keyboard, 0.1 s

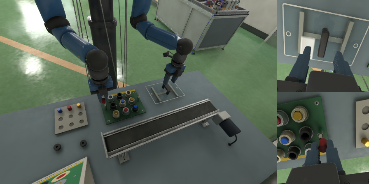R -114 504 366, -1 100 0, -92 -1 -39, 17. L 244 503 523, 0 100 1, -92 1 -39, 46. Base. Camera 614, 9 76 64, 99 -12 0

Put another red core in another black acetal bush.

R> d12 w4 x17
